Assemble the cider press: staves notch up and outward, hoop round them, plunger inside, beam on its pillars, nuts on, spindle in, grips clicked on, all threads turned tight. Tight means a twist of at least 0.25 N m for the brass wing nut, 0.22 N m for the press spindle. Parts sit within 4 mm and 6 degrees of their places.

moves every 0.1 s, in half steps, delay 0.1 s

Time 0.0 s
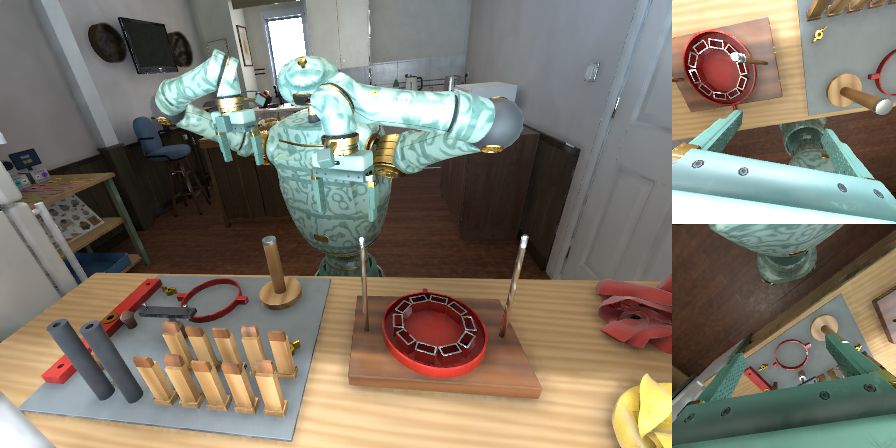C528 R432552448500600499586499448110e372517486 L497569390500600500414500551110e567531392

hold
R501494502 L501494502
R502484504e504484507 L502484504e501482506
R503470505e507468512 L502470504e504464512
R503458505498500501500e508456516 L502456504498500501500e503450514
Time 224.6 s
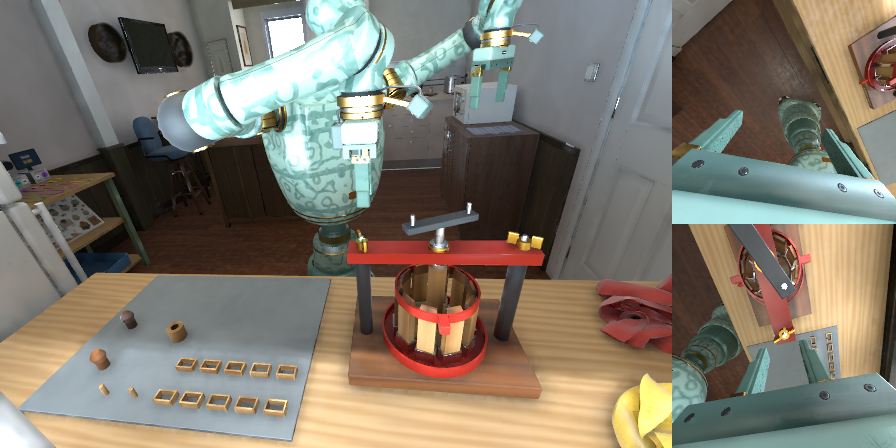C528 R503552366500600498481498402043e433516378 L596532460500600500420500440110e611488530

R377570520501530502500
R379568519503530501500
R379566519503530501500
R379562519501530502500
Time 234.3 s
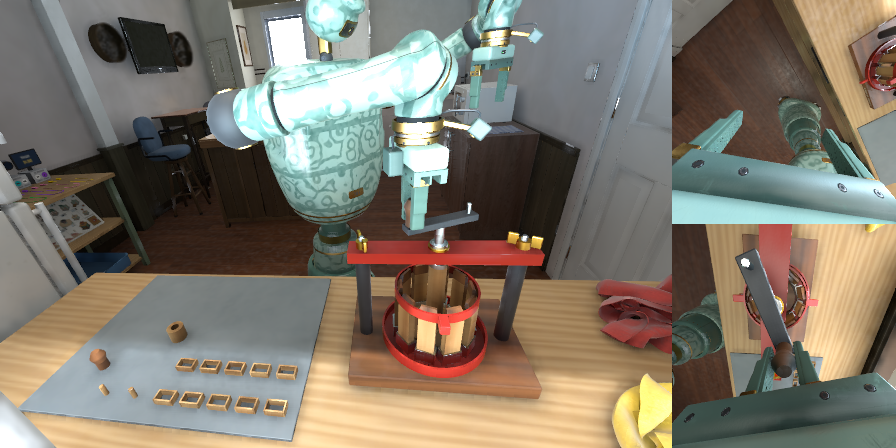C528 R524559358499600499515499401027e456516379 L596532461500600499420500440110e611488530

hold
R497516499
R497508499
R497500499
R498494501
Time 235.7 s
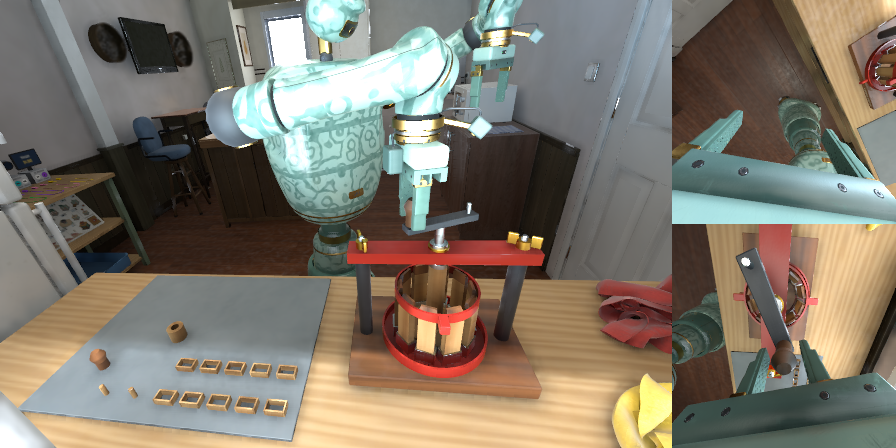C528 R524558358498600499515500401042e456515379 L596532460500600500420500440110e611488530

R498442501
R496410500
R478404498500506500500
R451426492500514500500
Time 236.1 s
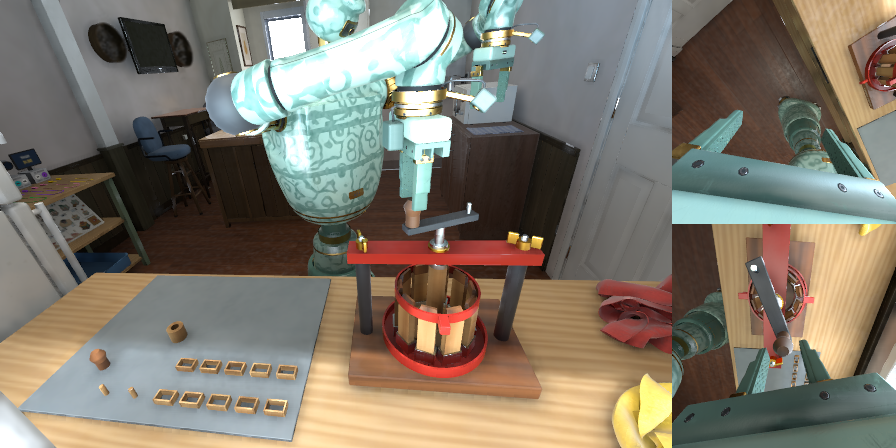C528 R523544358498600499514499401042e456505380 L596532460500600500420500440110e611488530

R421470483501522502500
R396512478501528502500
R386544477500532500500
R385558480500532500500
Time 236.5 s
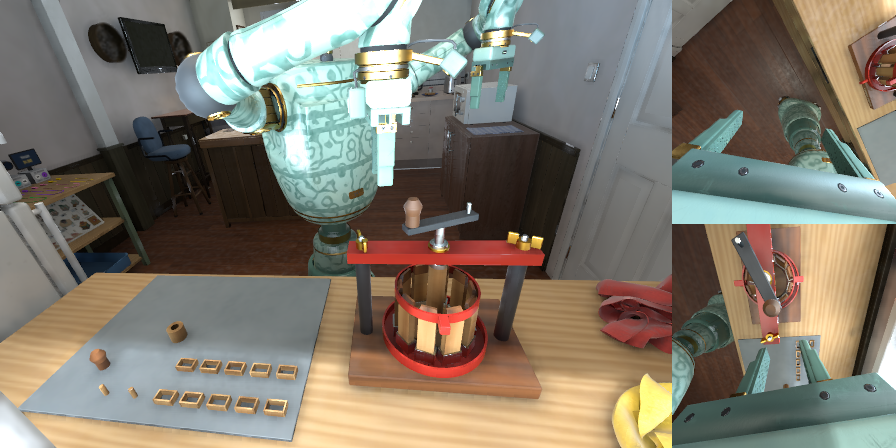C528 R508539355498600500500500400042e444504379 L596532460500600500420500440110e611488530

R387566483500532500500e397556507
R392568485500530500500
R391572487500530500500
R392572489500530500500
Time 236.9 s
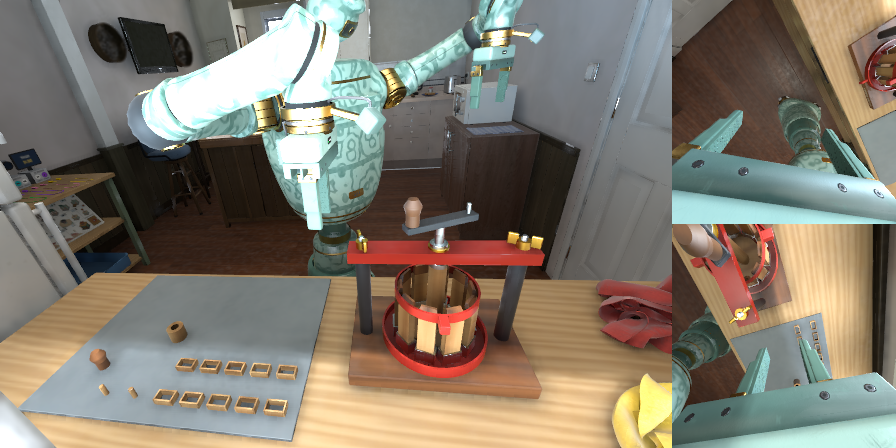C528 R482555350499600500474500403042e416518382 L596532460500600500420500440110e611488530

R392572492501530502500
R390570493501530502500
R391566495500530500500
R389562496500530500500
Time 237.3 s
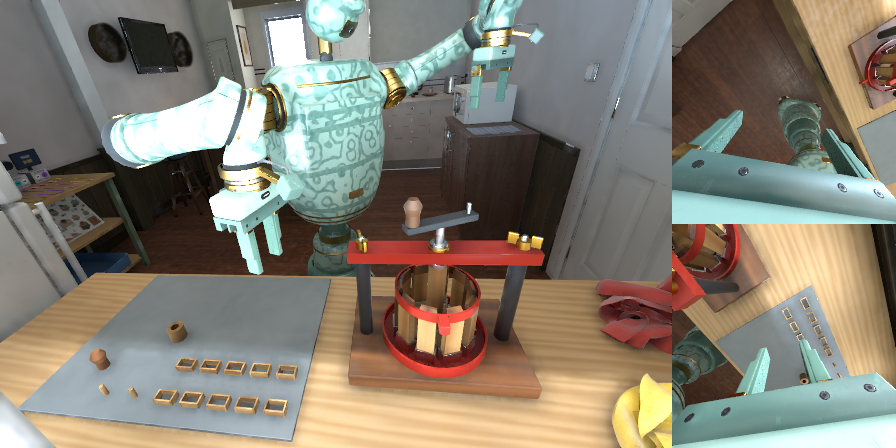C528 R461568348499600501456500410042e402522389 L596532460500600500420500440110e611488530

R386560499500532500500
R386558499498532501500
R386556502498532501500
R382554504500532500500
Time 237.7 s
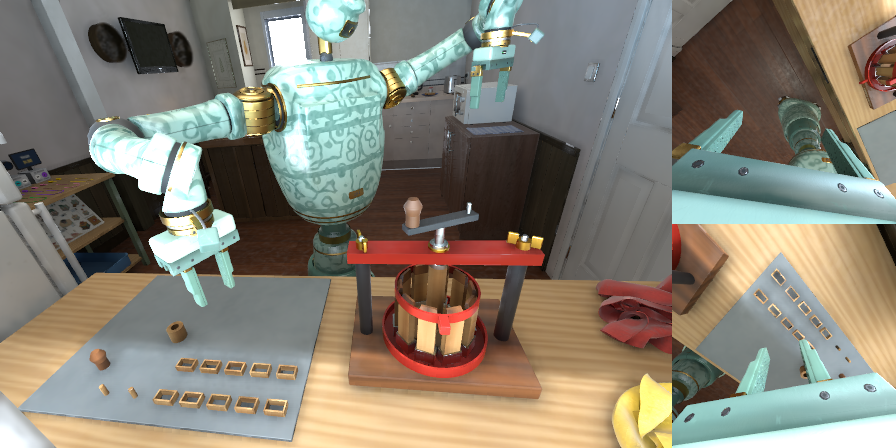C528 R437582348499600501436500423042e388523400 L596532460500600500420500440110e611488530

R381554507500532500500
R384554507500532500500
R383554510500532500500
R384554512498534501500
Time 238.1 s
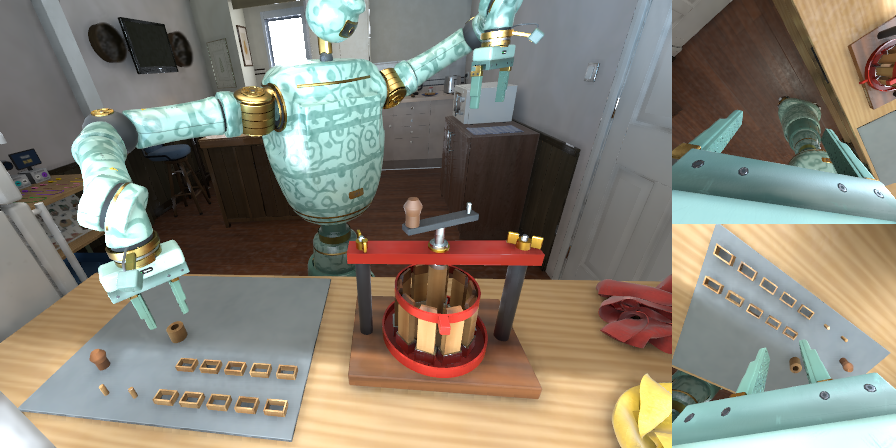C528 R409595349500600501418500443042e378520412 L596532460500600500420500440110e611488530

R383554515498534501500e481500528
R384552516498532501500
R385552518500532500500
R384554521500532500500
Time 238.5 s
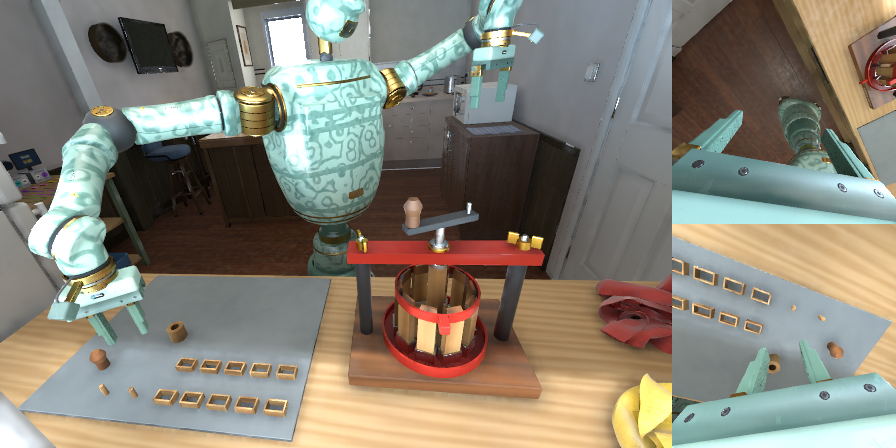C528 R384607352500600500406500465042e375520417 L596532460500600499420500440110e611488530

R393550521498530501500
R408542519498526501500
R432534513498518501500
R457524509500512500500
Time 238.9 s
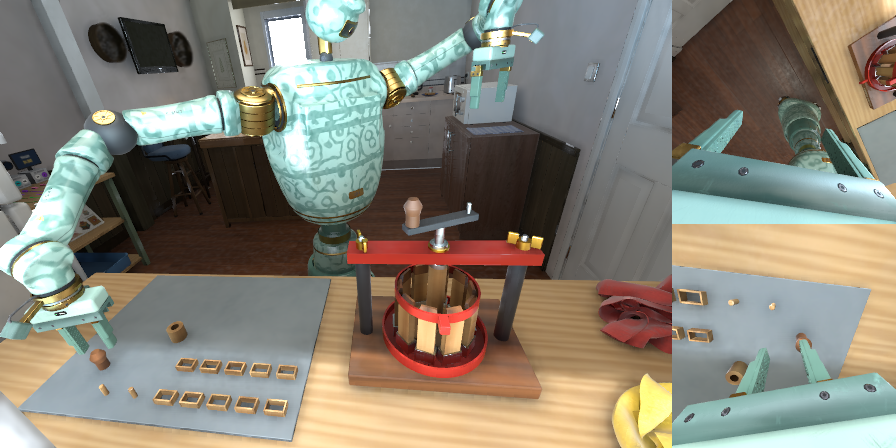C528 R364616356500600500401500483042e376521415 L596532460500600499420500440110e611488530

R478514505500506500500
hold
hold
R500498500
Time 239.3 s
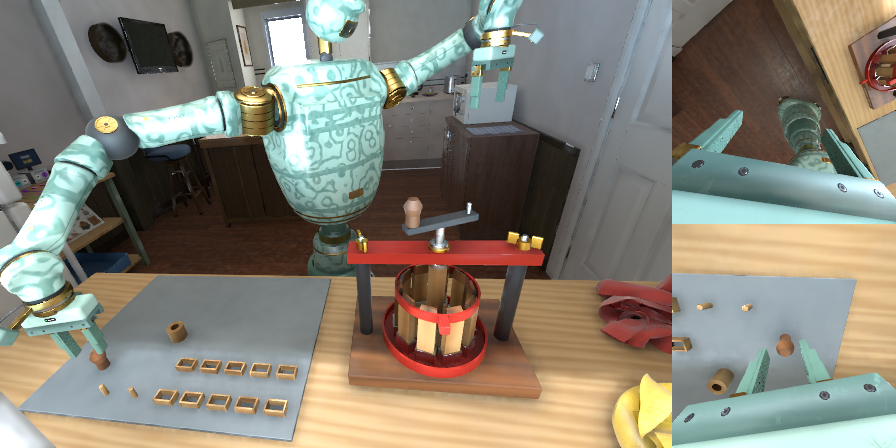C528 R358620357500600500401500489042e377523413 L596532460500600500420500440110e611488530

hold
R500504504
R500514513498500501500
R500534516
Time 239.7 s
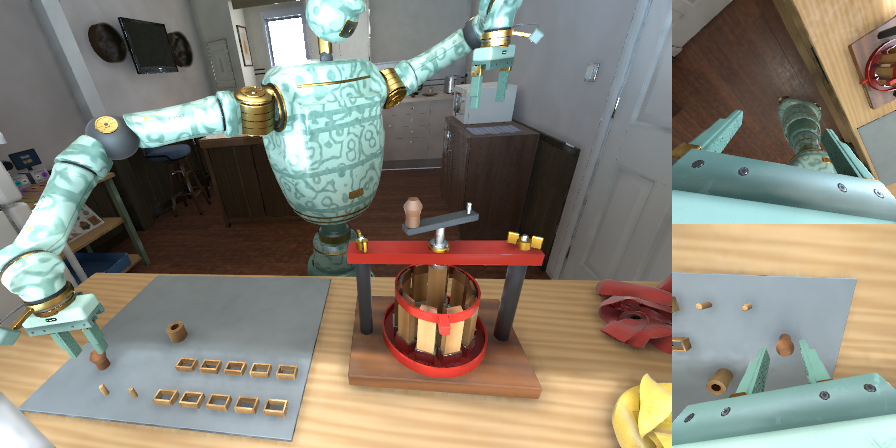C528 R358621357500600500401500489042e377523413 L596532460500600500420500440110e611488530

R499554512
R499558503
R499544498
R500524500498500501460
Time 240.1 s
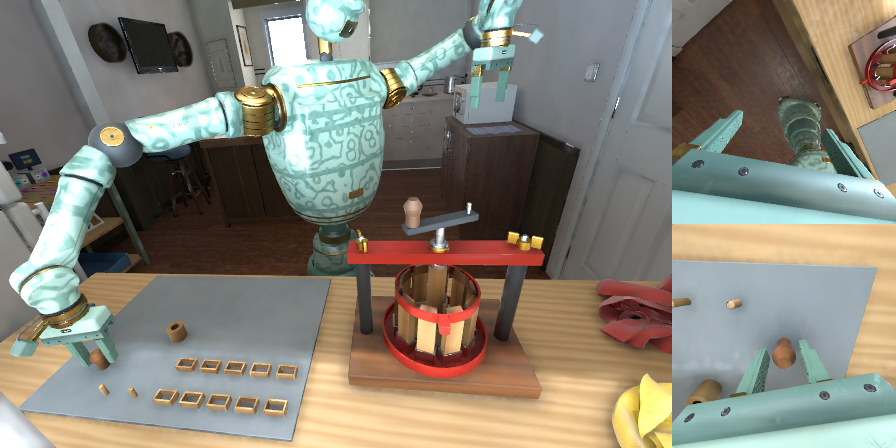C528 R358632359499600499401499488042e382528408 L596532460500600500420500440110e611488530

R499508503498500501460
R498502501500500500460
R500500500
R502490499
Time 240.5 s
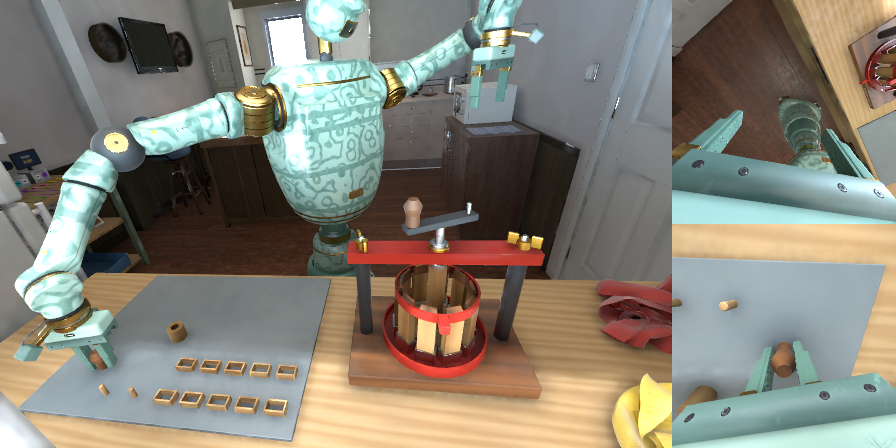C528 R358633359499600499401499488026e382528407 L596532460500600499420500440110e611488530

R504470500
R524450503500494500500
R556436504500484500500
R587432501500476500500
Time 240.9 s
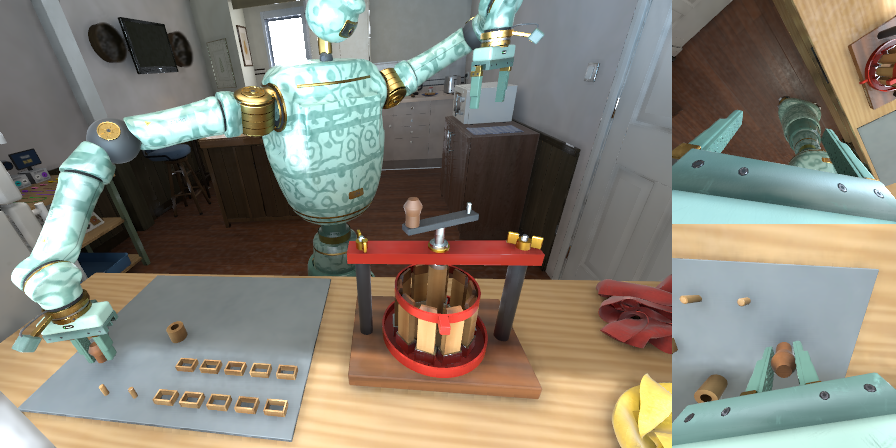C528 R364624360499600499401499483026e376522415 L596532460500600500420500440110e611488530

R607432502500472500500
R619436502502470499500
R622436503502470499500
R623438505502468499500
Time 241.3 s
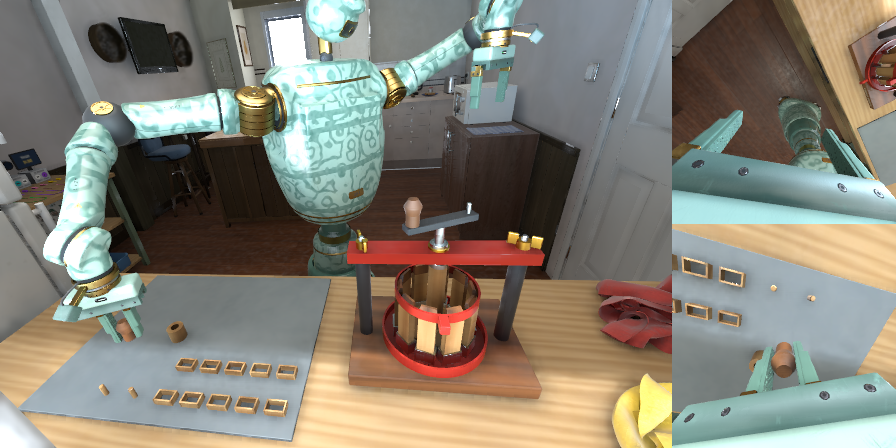C528 R388610360499600498407499463026e373516420 L596532460500600500420500440110e611488530

R621438506502468499500
R623440505502468499500
R623440505502468499500
R623440505502470499500
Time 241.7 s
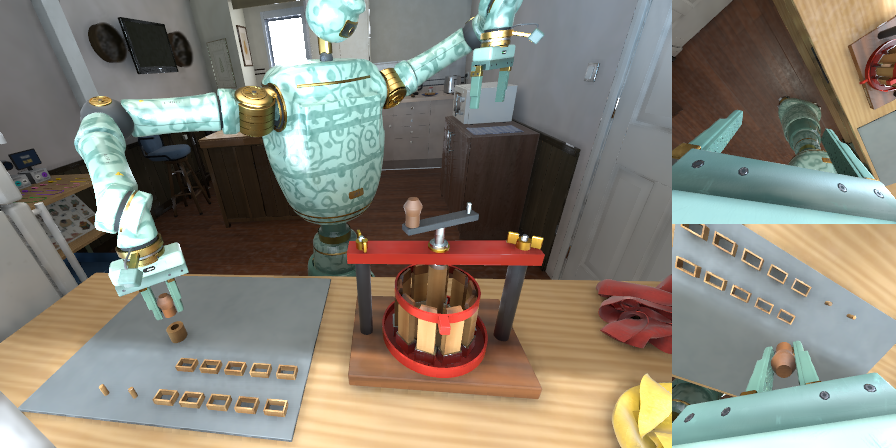C528 R414597360499600498418498442026e375516417 L596532460500600500420500440110e611488530

R621438506502470499500
R621438506502468499500
R620440504502468499500
R622440503502470499500
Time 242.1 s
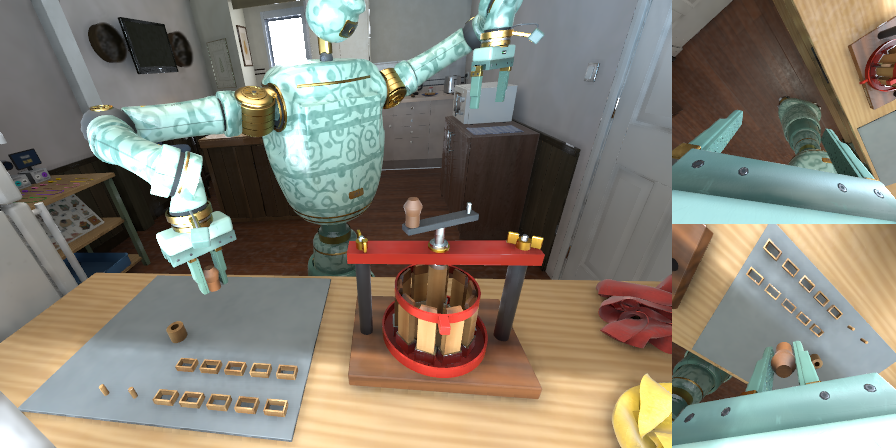C528 R436585361500600499431499427026e380519410 L596532460500600500420500440110e611488530

R622438503502470499500
R617436503500470500500e581522427
R617436503500470500500e590506430
R618436505500468500500e597496435
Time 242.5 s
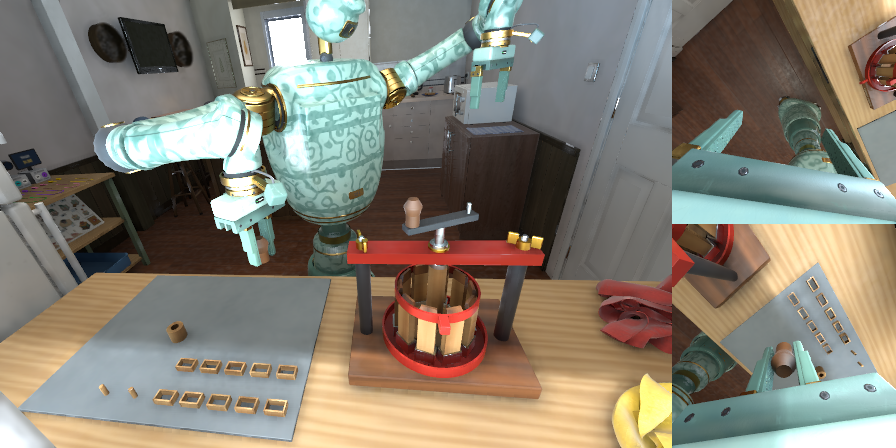C528 R462572362500600499449499414026e394526395 L596532460500600500420500440110e611488530

R620436504502468499500
R619436502502470499500
R617436503500470500500
R622440503499468498500
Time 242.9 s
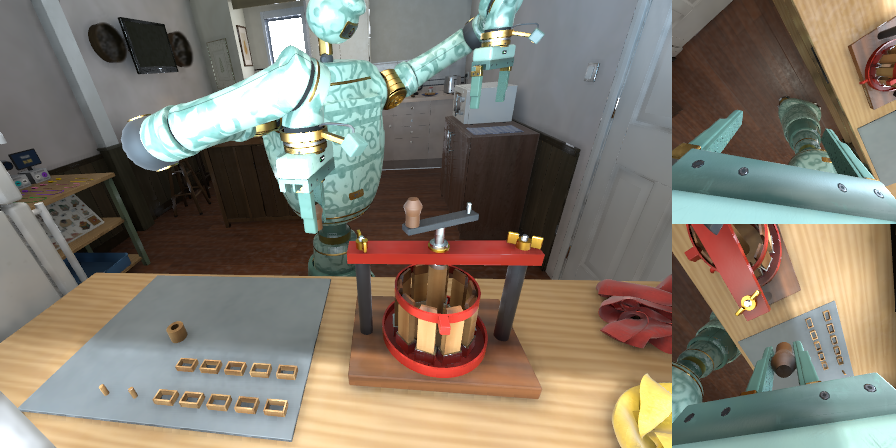C528 R491556362499600500473500404026e423520380 L596532460500600500420500440110e611488530

R623446505499468498500
R627452505499468498500
R629460504499468498500
R631478503501468497500
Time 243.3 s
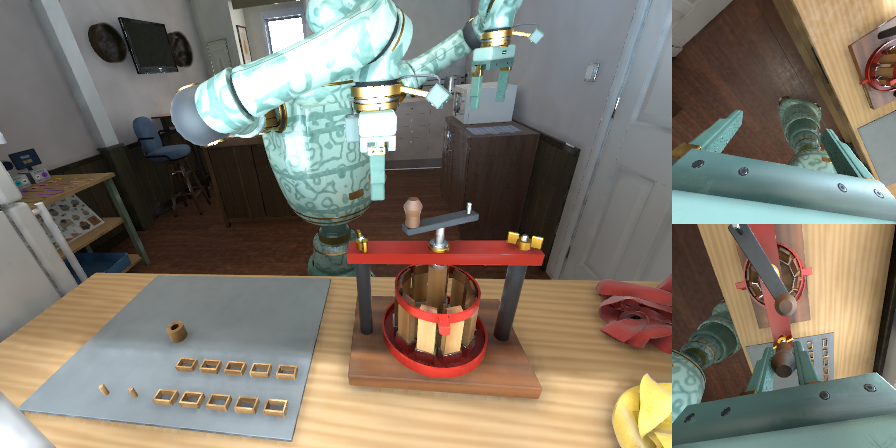C528 R514546363499600500494500400026e443513378 L596532460500600500420500440110e611488530

R632498502501466497500
R624516502499468498500
R607528502499472498500
R578532502499480498500
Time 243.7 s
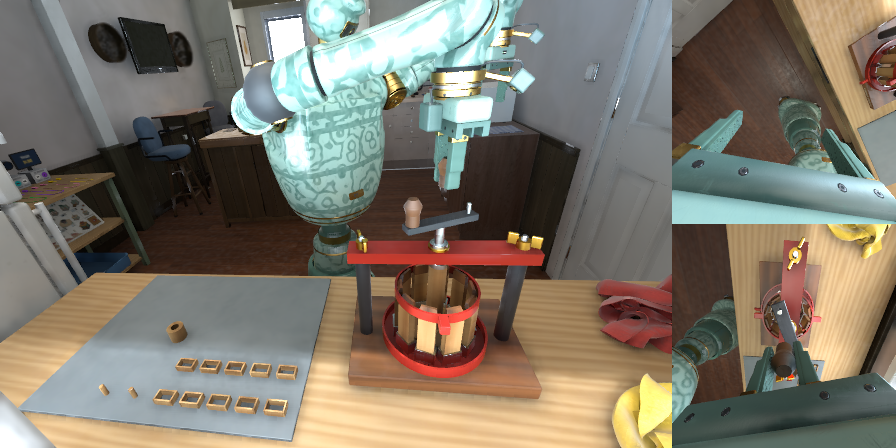C528 R544547364499600500520501402026e477508386 L596532460500600500420500440110e611488530

R545530499498488496500
R517522498
R504512498
R499504498500500500500
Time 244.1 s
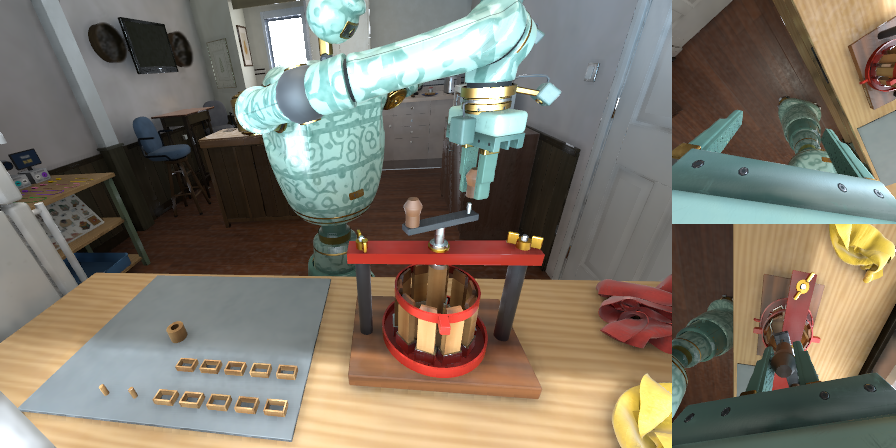C528 R550552364500600499525499403026e483510389 L596532460500600500420500440110e611488530

hold
hold
R495508503501500502500
R494518506499500503500
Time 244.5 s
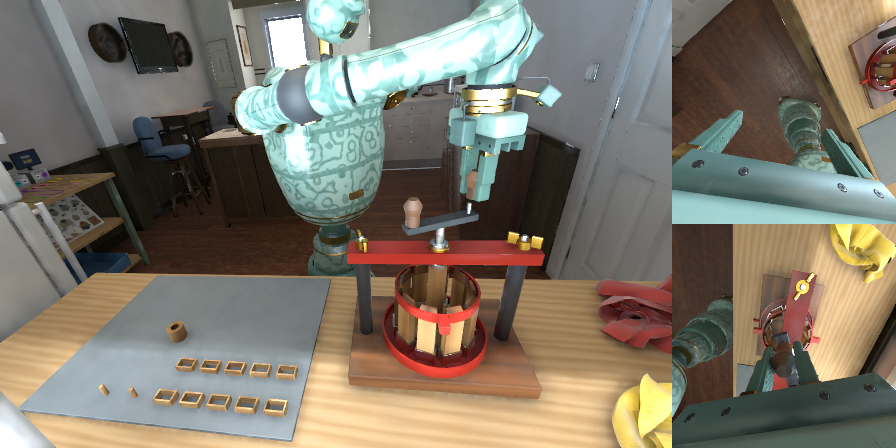C528 R550552364500600499525499403026e483510389 L596532460500600500420500440110e611488530

R496522505e497520495
R496520502
R498512501
hold
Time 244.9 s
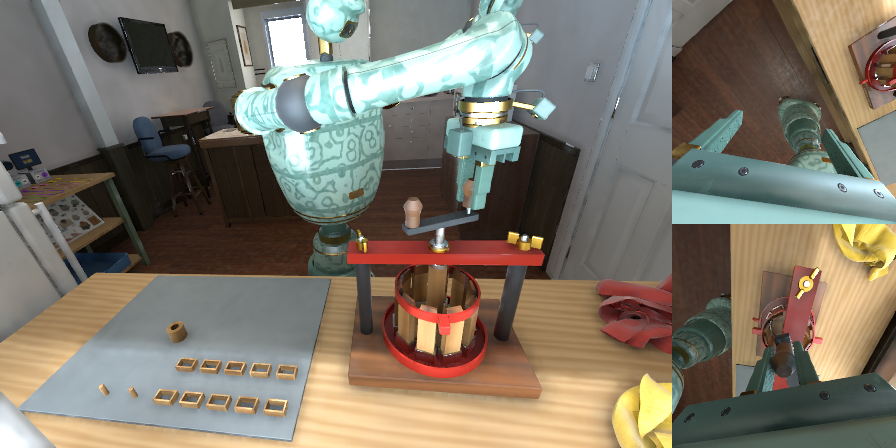C528 R549557365499600499525500403026e482514388 L596532460500600500420500440110e611488530

R500498500
hold
R500500500
R500512500
R498524501
R498530501
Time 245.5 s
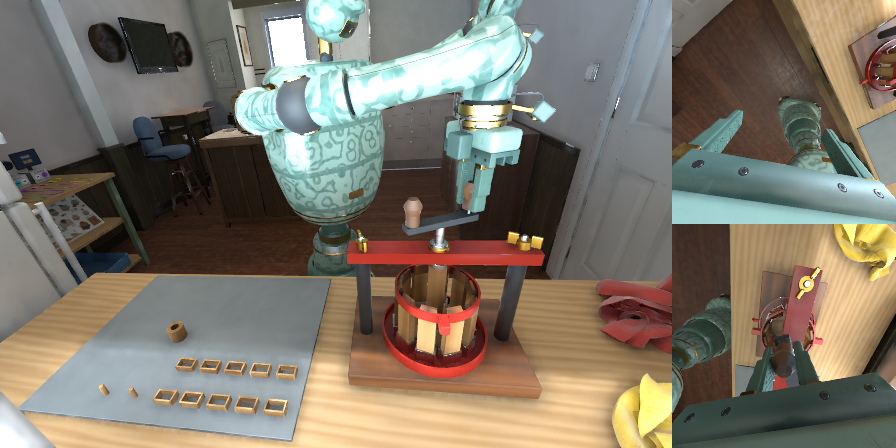C528 R549558365499600499525499403026e482515388 L596532460500600500420500440110e611488530

R498528501
R500530500
hold
hold
